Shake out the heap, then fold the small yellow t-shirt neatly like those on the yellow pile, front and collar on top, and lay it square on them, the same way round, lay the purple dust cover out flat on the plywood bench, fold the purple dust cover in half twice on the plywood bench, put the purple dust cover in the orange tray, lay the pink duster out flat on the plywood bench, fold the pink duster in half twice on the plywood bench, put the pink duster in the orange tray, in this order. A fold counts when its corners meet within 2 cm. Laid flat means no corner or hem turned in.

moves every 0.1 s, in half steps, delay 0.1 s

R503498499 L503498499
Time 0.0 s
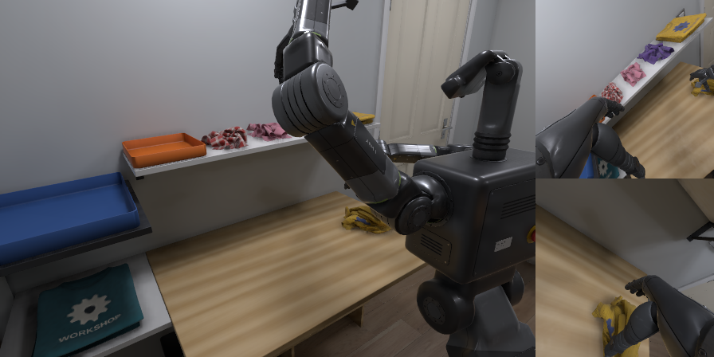C520 R588632543500600500464500593096t515488623i521606624m504606625r487607622l472604602e677591519 L522515455500600500536500407096t515512623i521394624m504394625r487393622l472396602e518519376

B500504506
B500513521
R498498499 B499523540
B499530552
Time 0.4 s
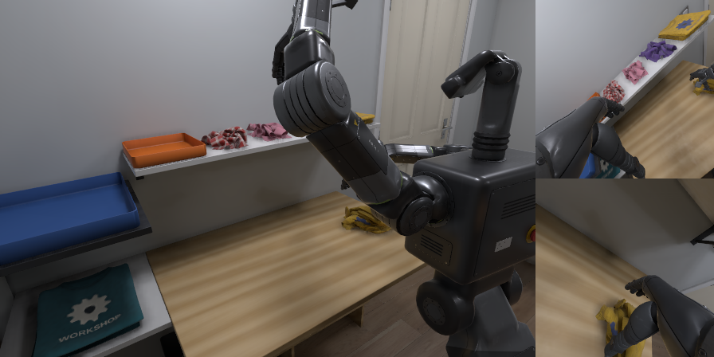C520 R582633541500600500461500592096t515488623i521606624m504606625r487607622l472604602e673591519 L519515451500600500539500408096t515512623i521394624m504394625r487393622l472396602e517519373

B499532553
B499526541
B499514523
hold
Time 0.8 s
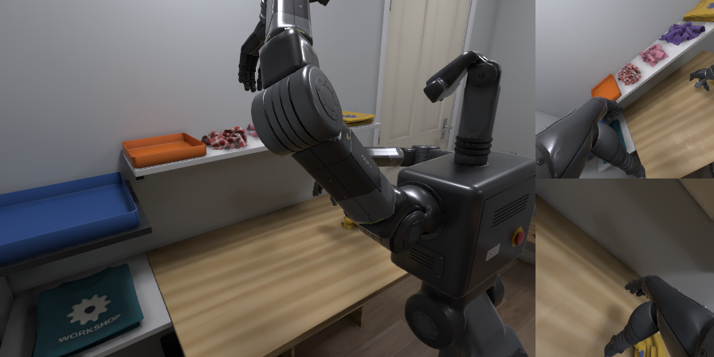C520 R551632528501600500449500586096t515488623i521606624m504606625r487607622l472604602e646591520 L500516430501600501551500414096t515512623i521394624m504394625r487393622l472396602e512519353

hold
hold
hold
hold
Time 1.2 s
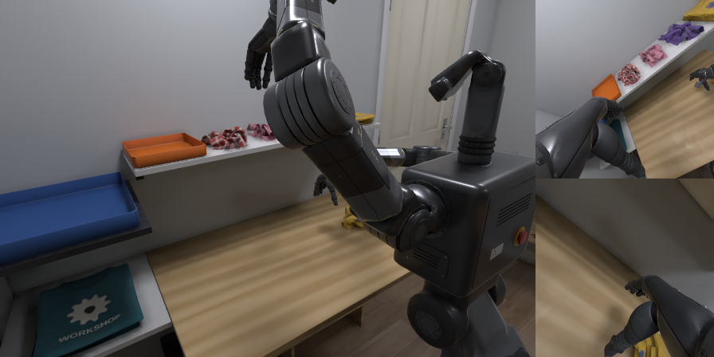C520 R554633530500600500449500586096t515488623i521606624m504606625r487607622l472604602e645591520 L505515432499600500552500414096t515512623i521394624m504394625r487393622l472396602e513518352

hold
hold
hold
hold
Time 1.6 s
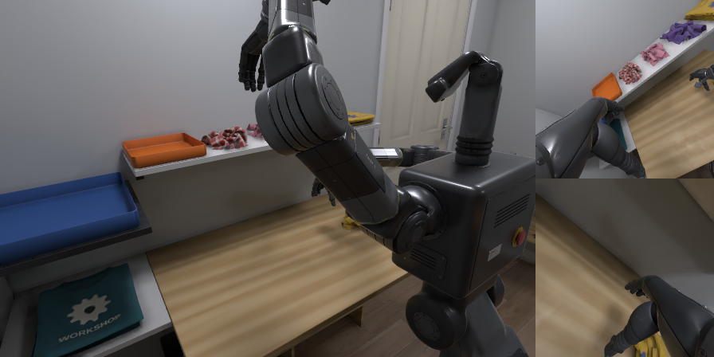C520 R552632528500600500448500586096t515488623i521606624m504606625r487607622l472604602e644591520 L502515430501600500552500414096t515512623i521394624m504394625r487393622l472396602e512519351

hold
hold
R500500496497500501500
R501504491493500503500
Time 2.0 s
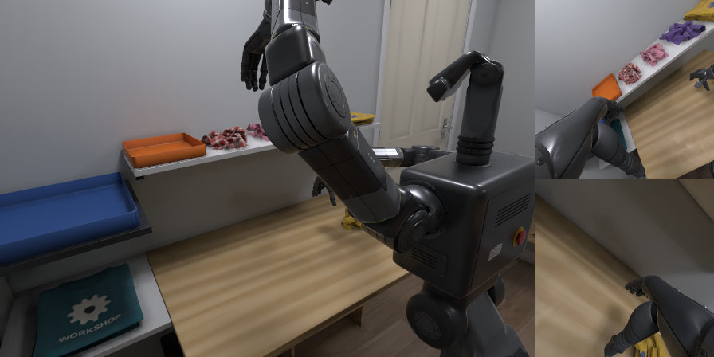C520 R553632529500600500448500586096t515488623i521606624m504606625r487607622l472604602e644591520 L503515430500600500552500414096t515512623i521394624m504394625r487393622l472396602e512519351

R502510482488502504500
R501514475480502506500
R500518465473502509500
R501520456467504512500e517516499
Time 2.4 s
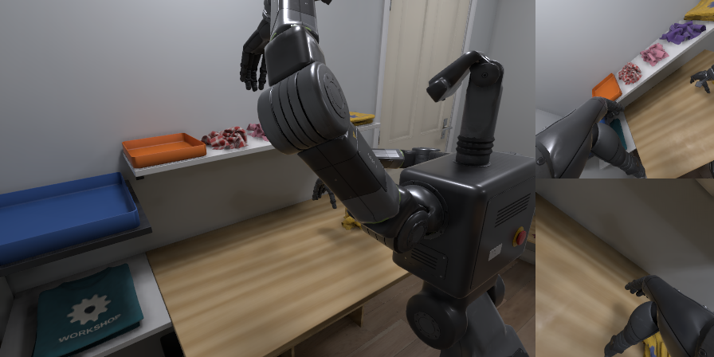C520 R552635524497599489449508586096t515488623i521606624m504606625r487607622l472604602e645593520 L503515430500600500552500414096t515512623i521394624m504394625r487393622l472396602e512519351

R502520447459506513500e522518499
R503516438453508516500e525524497
R502512431447510517500e526528495
R503502427442512518500
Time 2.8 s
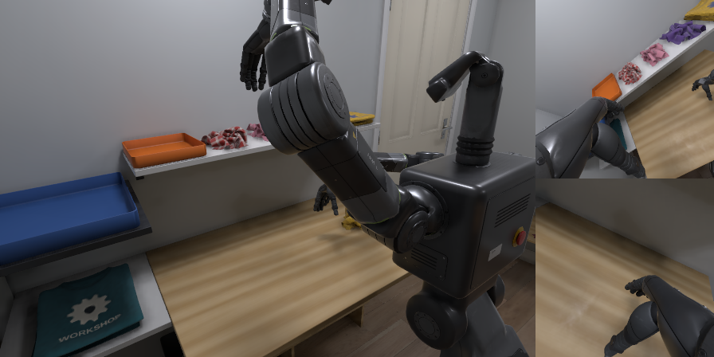C520 R552639511486591461451528583096t515488623i521606624m504606625r487607622l472604602e649598519 L503515430500600500552500414096t515512623i521394624m504394625r487393622l472396602e512519351

R505494426435514519500
R504484425429516520500e538540488
R505472426423520519500e541534487
R508458432418524516500e542534486
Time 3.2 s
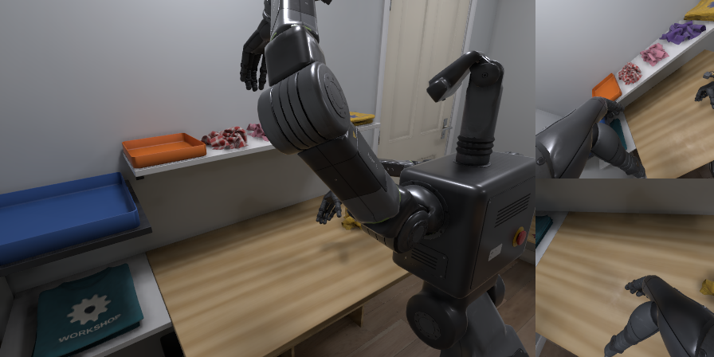C520 R551636494469561427454557568096t515488623i521606624m504606625r487607622l472604602e655605517 L503515430500600500552500414096t515512623i521394624m504394625r487393622l472396602e512519351

R511444443413526515500e545536483
R513434456410528513500e550538479
R515424472407530511500e550536476
R519418488401532508500e553534474
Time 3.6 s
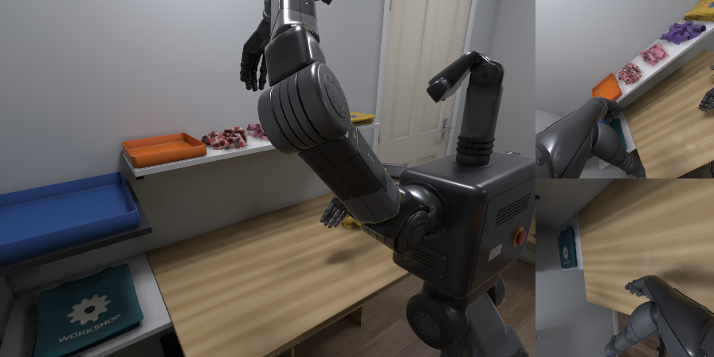C520 R552622483450507414457584532096t515488623i521606624m504606625r487607622l472604602e664612514 L503515430500600500552500414096t515512623i521394624m504394625r487393622l472396602e512519351

R524418507398532506500e555532471
R526420527397532503500e556528469
R528428545397532500500e556526469
R534438560393530498500e558522467
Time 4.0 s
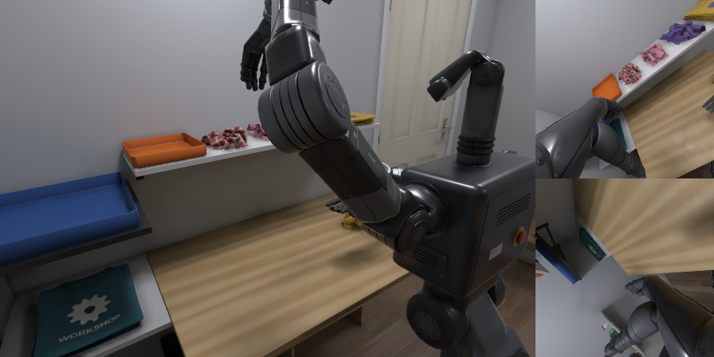C520 R556604486433452444455587479096t515488623i521606624m504606625r487607622l472604602e676618508 L503515430500600500552500414096t515512623i521394624m504394625r487393622l472396602e512519351

R539450575390530496500e559518465
R543464583391528494500e558514463
R547482587392526493500e556512462
R548498586394522494500e553506462
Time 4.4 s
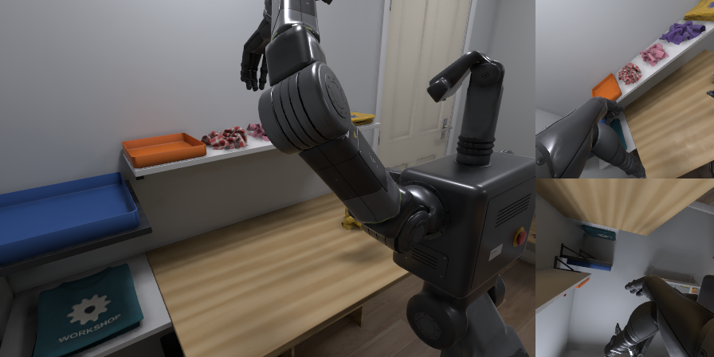C520 R564594504425435506449553433096t515488623i521606624m504606625r487607622l472604602e687621502 L503515430500600500552500414096t515512623i521394624m504394625r487393622l472396602e512519351

R548516583395520492500e551502466
R549530574396518490500e549498466
R549542562399518490500e547496465
R548548552403516490500e545492469
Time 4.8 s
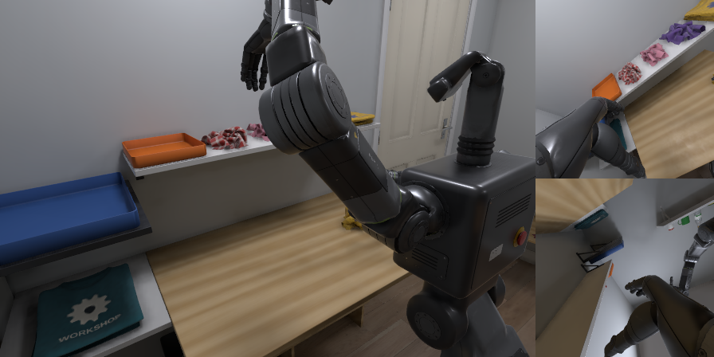C520 R574599522425464556440500420096t515488623i521606624m504606625r487607622l472604602e698621495 L503515430500600500552500414096t515512623i521394624m504394625r487393622l472396602e512519351

R546556540405514491500e541488471
R544560527407512490500
R542562512413510489500
R539562501416510488500
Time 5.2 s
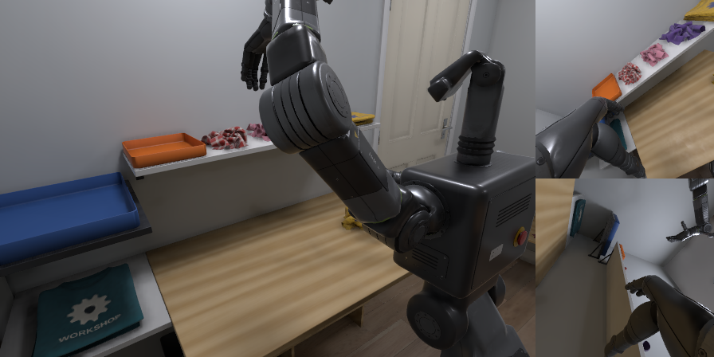C520 R584612529431514571431457442096t515488623i521606624m504606625r487607622l472604602e707618489 L503515430500600500552500414096t515512623i521394624m504394625r487393622l472396602e512519351

R535558489422508490500
R532552482426508490500e525484482
R529548476432506489500e522484483
R527542472438504490500
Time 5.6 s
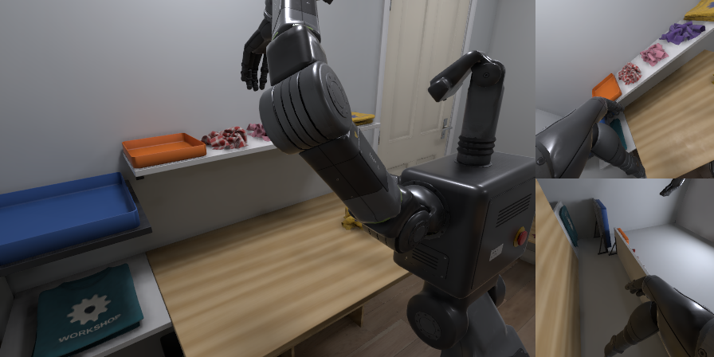C520 R592626526437555555425438476096t515488623i521606624m504606625r487607622l472604602e714614485 L503515430500600500552500414096t515512623i521394624m504394625r487393622l472396602e512519351

R523536470444504492500
R520532468450504490500e514486492
R516524470456502492500e511490493
R515520472460502492500e510488495
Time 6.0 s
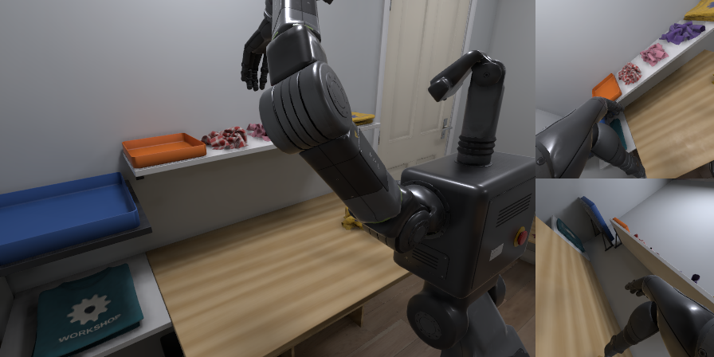C520 R597634518442576531421439502096t515488623i521606624m504606625r487607622l472604602e717610483 L503515430500600500552500414096t515512623i521394624m504394625r487393622l472396602e512519351

R513516475467502492500e509486496
R510512480475500494500e507490497
R507508485482500496500e504494498
R502504492489500498500e503496499
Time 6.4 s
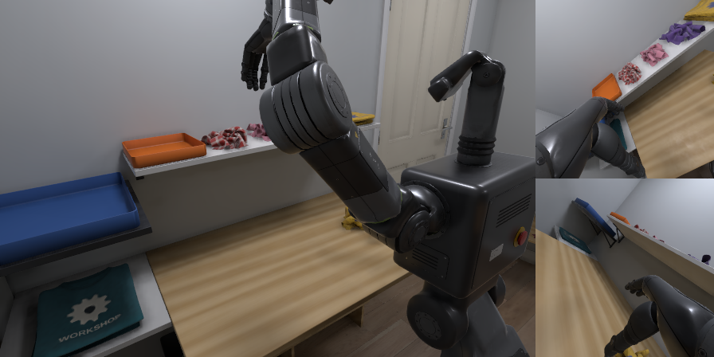C520 R599637513446583514418444515096t515488623i521606624m504606625r487607622l472604602e719608482 L503515430500600500552500414096t515512623i521394624m504394625r487393622l472396602e512519351

R500500496496500500500e503496499
R498500499498500499500e499498502
hold
hold
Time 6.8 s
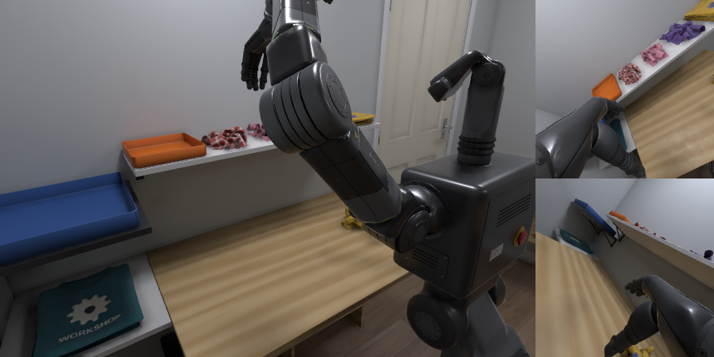C520 R600638511447584511418446517096t515488623i521606624m504606625r487607622l472604602e720607482 L503515430500600500552500414096t515512623i521394624m504394625r487393622l472396602e512519351

hold
hold
hold
R498498503
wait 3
R499500509500496496500t500503501i500497501m500497500r500497500l500498501
